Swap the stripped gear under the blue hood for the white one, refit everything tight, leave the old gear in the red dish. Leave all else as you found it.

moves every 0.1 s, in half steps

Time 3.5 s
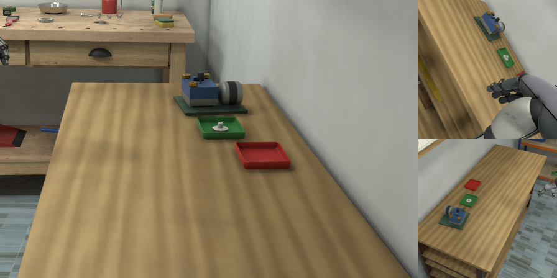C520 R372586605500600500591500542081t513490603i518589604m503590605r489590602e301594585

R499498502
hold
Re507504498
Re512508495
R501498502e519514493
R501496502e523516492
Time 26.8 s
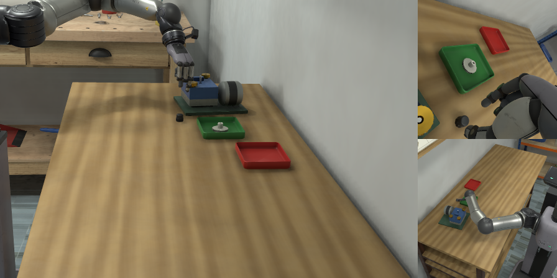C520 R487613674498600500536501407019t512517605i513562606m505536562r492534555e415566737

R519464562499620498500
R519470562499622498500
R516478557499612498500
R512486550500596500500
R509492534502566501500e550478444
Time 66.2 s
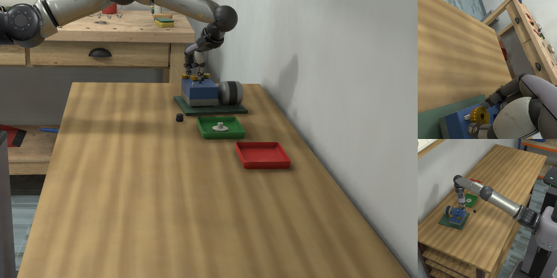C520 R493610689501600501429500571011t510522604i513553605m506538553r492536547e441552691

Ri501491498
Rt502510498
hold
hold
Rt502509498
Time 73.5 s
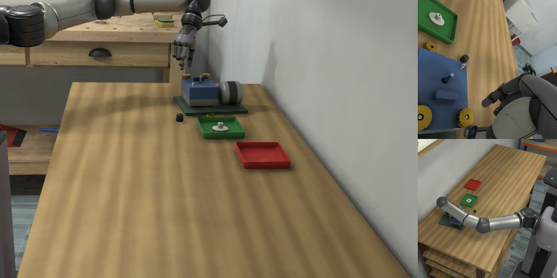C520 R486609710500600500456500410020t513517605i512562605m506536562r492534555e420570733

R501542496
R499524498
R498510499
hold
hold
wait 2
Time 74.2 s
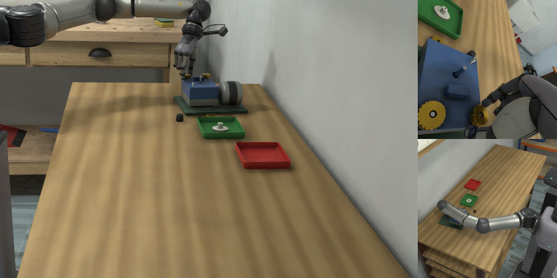C520 R487615710500600500456500410020t513517605i512562605m506536562r492534555e421571733

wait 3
Rt500505500i500494500
hold
R498498499501498498500t500505500i501494500
R498498499501496498500t500505500
R498498499500490500500t500503500
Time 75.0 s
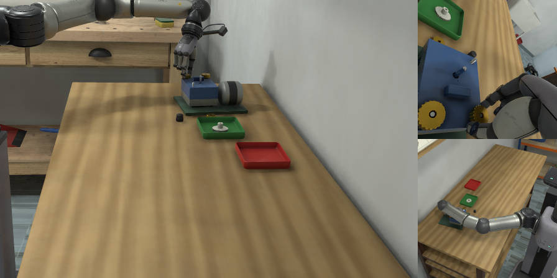C520 R487615710500600500458500409012t513523605i513557606m506536562r492534555e420571734

R498498499500482500500t500506498i501492498m500500499
R498498499500468500500t501512496i502485495m500500497r500500498
R498498499500456500500t501516495i503481494
R498498499500438500500m500500497r500500497
R500498500500420500500t501516495m500500497e438492533
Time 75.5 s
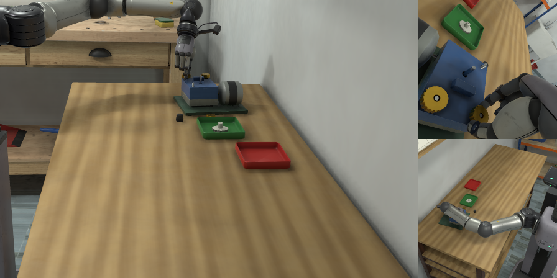C520 R487615710500600500488500401010t513524604i514555605m506536559r492534553e414570738

R500498500501398498500r500500498
R498498499501382498500m500500497r500500498
R498498499501372498500e423432514
R496496499498370499500t502516495m500500497r500500498
R497496497497378497500
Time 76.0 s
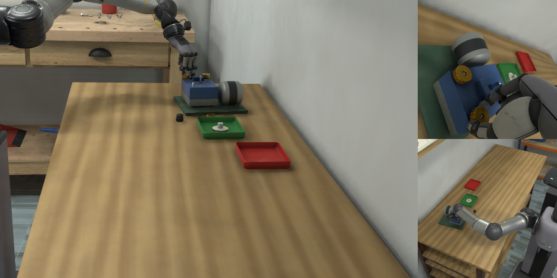C520 R487615710499600501571501429009t514524604i514554605m506536555r492534550e399559743

R497496497499390498500m500501498r500501498
R497496497499398498500e534336381
R497498495499404498500e556346341
R497498495499406498500
R497498497498416499500r500501499e574408297
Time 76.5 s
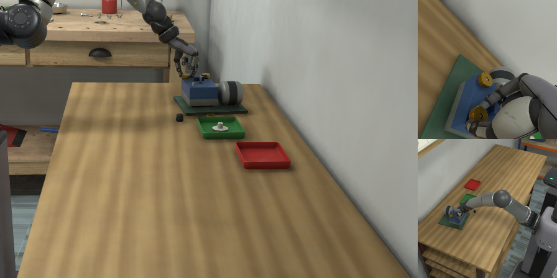C520 R487615710500600501600500497010t515523604i514554605m506537553r492535548e405525716

R499498498500430500500e561450331
R497500497499442502500e538484401
R499498498500450500500e523498453
R499498498501452498500e516504480
R499498498501452498500e515506492
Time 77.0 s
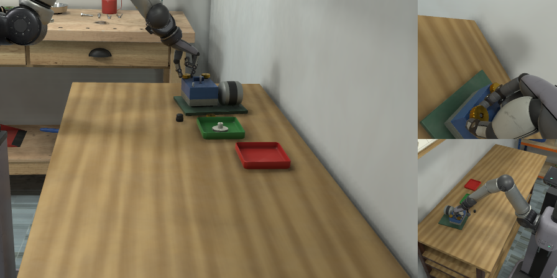C520 R487615710500600501592500539009t516524604i514555606m506537553r492535547e413519693

R501498498501432498500e522516509
R501498498498402499500t498515495r500501499e534532531
R501498498499378498500e548550550
R501498498500368500500e559570560
R501498498500366500500e567584556
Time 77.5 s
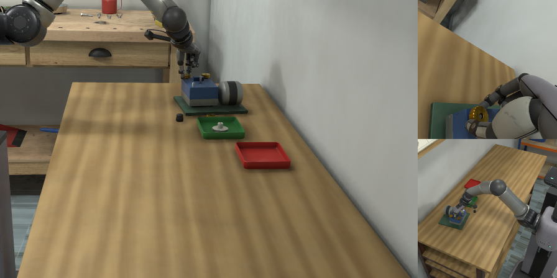C520 R487615710501600500538499593010t515523604i514554605m506537553r492536546e420526699

R501498496500366500500e569582527
R499498496500366500500
R499498498500366500500
R499498498498366499500e555570483
R501498498498366499500
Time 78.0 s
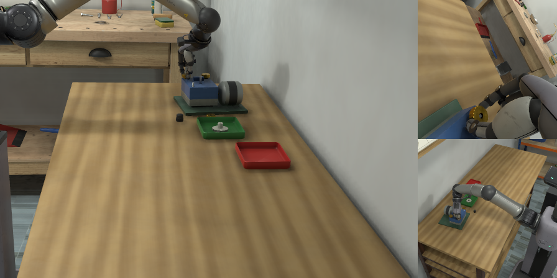C520 R486615710501600501442499581010t516523604i514554605m506537553r492536546e434542699

R501498498498398501500
R501498498498442501500
hold
hold
Rt497516495
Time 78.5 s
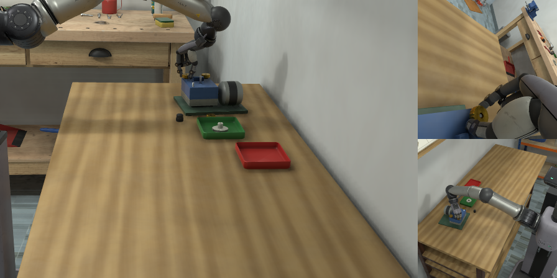C520 R486615710500600501417499556010t515524604i514554605m506537553r492536546e438549698

Rt497514496i501485495
R500498500498504499500t499507498i500493498
R500498500498510499500t501500500i501500500
R500498500498542499500t501498500i501501500
R500498500498584501500t500497500i500502500
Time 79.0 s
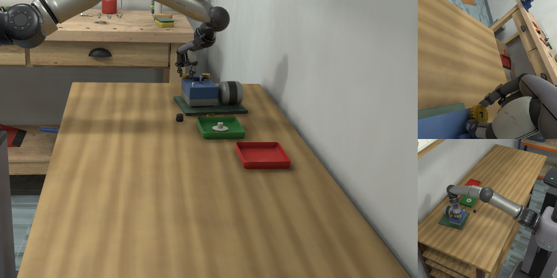C520 R487615710501600501426500567013t516522604i515557606m506537553r492536546e437548698

R498498499499618502500t500496500i500503500e462444514
R497498497499632502500t500496500i500503500e451444531
R497496497500634500500
R498496499500634500500t499499500i499502500m500499504r500499504e435450543
R498498499500636500500t498500500m500499506r500497505
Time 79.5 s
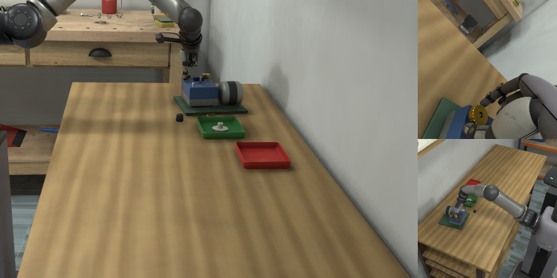C520 R487615710500600501515499599018t515518604i514560606m506537555r492536548e427535704

R498498499500636500500t498500500m500499506r500498506
R498500499499634502500m499500505r500499505e422478566
R496498499499634502500t499500500i499500499r500500504
R496500499500628500500
R498500499498618499500i499500500m500500501
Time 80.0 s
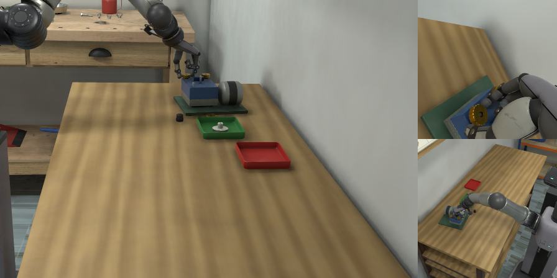C520 R487615710500600501592500539018t513518604i513560605m505536561r492534555e410531718

R498498499498610499500
R500498500500600500500
R499498502501594498500
R499498502501594498500
R499498502501598498500
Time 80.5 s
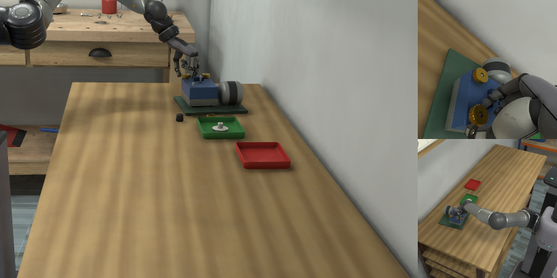C520 R487615710500600500594501466018t513518604i512561606m505536562r492534555e398544736

R499498502500606500500
R498500499500614500500e514638538
R499500498500626500500
R498500493500634500500e566584490
R500498494500638500500
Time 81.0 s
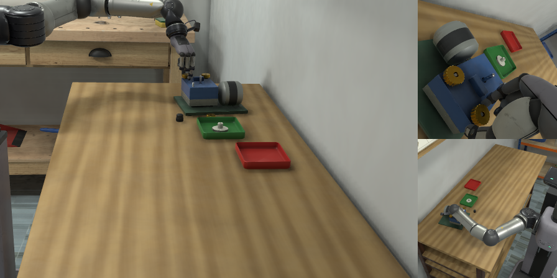C520 R487615710500600501532501405018t513518604i513560606m505536562r492534555e401571744

R499498496500636500500e606530455
R499498498500634500500
R497498497500604500500
R497496497502560501500
hold
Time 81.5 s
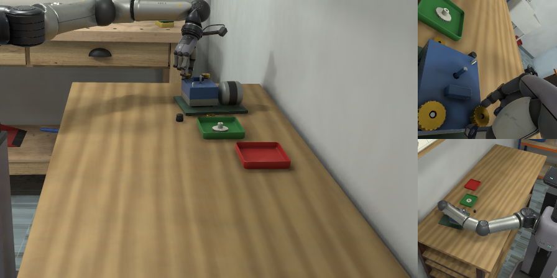C520 R487615710500600500457500410018t513518604i513561606m505536562r492534555e420575734

hold
hold
R500500500
hold
Rt500504501i500494500
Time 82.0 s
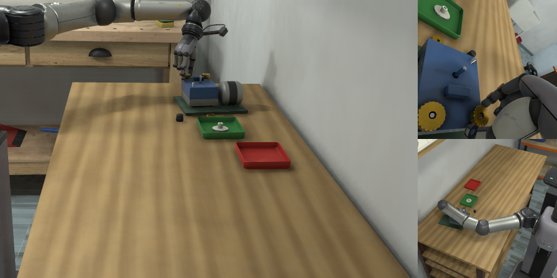C520 R487615710500600500456500410018t513518604i513560606m505536562r492534555e421574734

R498498499500498500500
R498498499500496500500t499505500i500494500
R498498499500492500500t499502499i500497499
R498498499500482500500t500506498i501493498
R498498499500460500500t501511497i502488496m500500498r500500497
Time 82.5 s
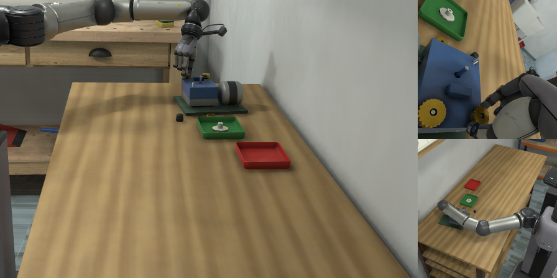C520 R487615710500600501463500407011t513522604i513555605m505536562r492534555e420574734

R498498501501434498500t501513497i502487496m500500497
R498498501501402498500t501512497i502487496
R498498501501378498500m500500497r500500498
R498498499498364499500r500500498e406462536
R498496499499362498500m500500497r500500498
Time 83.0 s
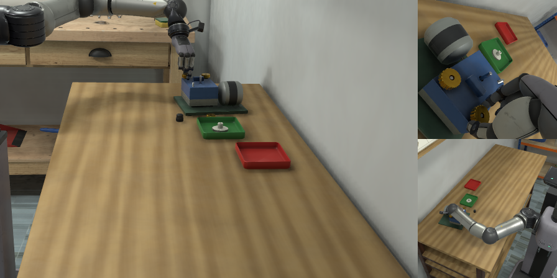C520 R487615710499600501542502409010t513523604i513555605m505536557r492534551e404570743

R498496499499366498500
R496496499499374498500m500500497r500500498e473360465
R497496497499390498500
R497498497499404498500
R499496498499414498500m500501498r500501498e551346365
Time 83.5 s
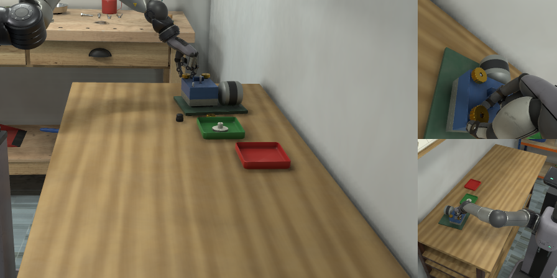C520 R487615710500600501596501473010t514523604i513555605m505536554r492534549e398542734

R499496498499418498500e565364334
R499498498498418499500e566398328
R496498499498418499500e557442360
R496498499500414500500t499512497m500501500r499501499e541484427
R498498499501396498500e538520493
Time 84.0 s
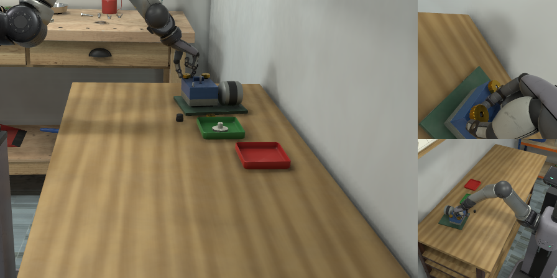C520 R487615710499600500594501535011t515523604i513555605m505538553r491536547e410522704

R498498499501376498500e550546528
R500496500501362498500e566552511
R498496499501358498500e576558498
R499498498500358500500
R497498497500358500500t498512497e575562472
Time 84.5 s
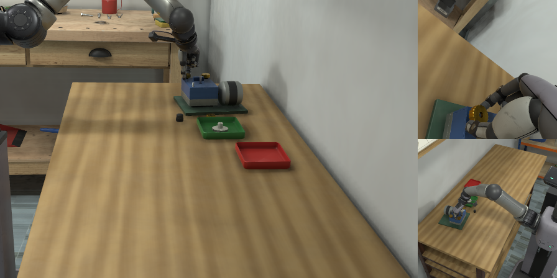C520 R487615710501600501519499598011t515523605i513554605m505538553r491536546e423532704

R497498497498358499500
R497498497498356499500
R499498498498356499500e558574482
R499498498498366501500
R499496498498406501500t497512496
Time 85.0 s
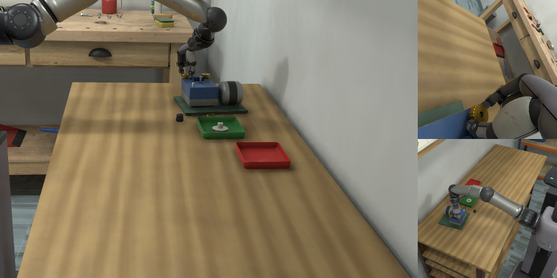C520 R487615710501600501425500566011t515523605i513555605m505538553r491536546e436546699

R499496498498452501500
hold
hold
hold
R499498498498506499500t499505499i501493499
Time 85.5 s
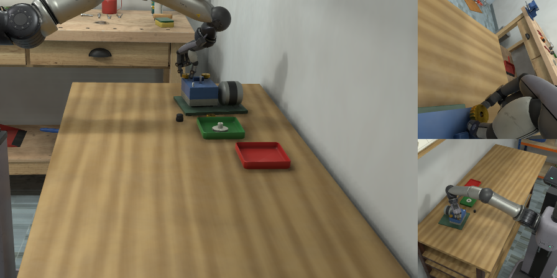C520 R487615710500600502417499556011t514524604i513555605m505538553r491536546e438549699

R499498498498518499500t501500500i500500501
R498498499498554501500t500498500i500501500
R498498499498594501500t500497500i500502499
R496498499498622501500t500496500i500503499e459444519
R497496497499634502500e446444534
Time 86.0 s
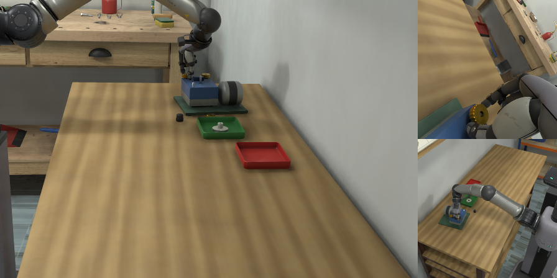C520 R487615710500600501461500592016t514520604i513559605m505538553r491536546e434542699

R497496497500636500500
R498496499500636500500t500499500m500499504r500499504e434450545
R498498499500634500500t499499500i500501500m500500505r501498505
R498498499500634500500m500500505r501498506e425470561
R496498499500634500500m500500505r500499505
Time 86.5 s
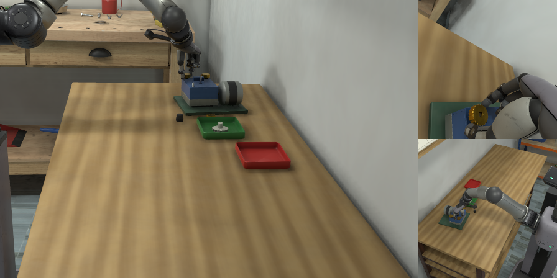C520 R487615710500600500559500581018t513518604i513561605m505538558r492534552e419531710

R496498499500632500500m500499503r500500504
R496498499500624500500m500499503e423512577
R498500499500616500500m500499502e433520570
R500498500500608500500m500500502
R499498502500600500500
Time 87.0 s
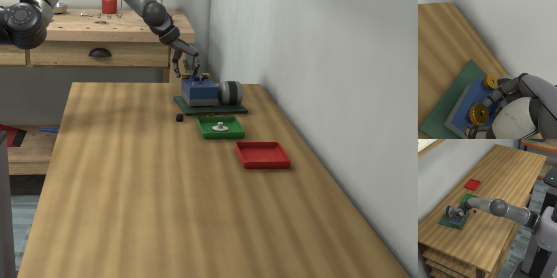C520 R487615710499600500600501503018t513518604i513561605m505536562r492534555e404533725

R499496502501594498500
R499498502501594498500
R500498500500600500500e473654582
R498500499500608500500
R498500499500618500500
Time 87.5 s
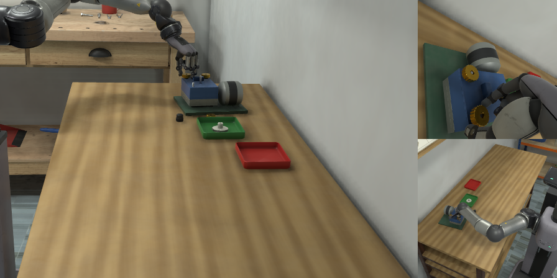C520 R487615710499600501576501435017t513518604i513560605m505537562r492534555e396559743

R499500498500628500500e549602504
R500498494500634500500
R500498494500638500500e594544466
R499496496500638500500
R497498497500630500500
